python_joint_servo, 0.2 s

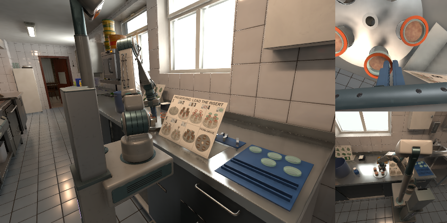R joints -72 24 -26 111 3 48 8, 373 326 115, 8 -12 -99, 60 -79 15, 6. Torso joints 564. Base. Camera -233 -610 429, 59 76 -25, 79 -62 -3
arm.servo_j([-1.251, 0.427, -0.460, 1.943, 0.052, 0.844, 0.143])
arm.gripper.move(0.006)
torso.move(0.564)
base.move(0.000, 0.000, 0.000)

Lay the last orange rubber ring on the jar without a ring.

arm.servo_j([-1.244, 0.438, -0.454, 1.948, 0.059, 0.826, 0.138])
arm.gripper.move(0.005)
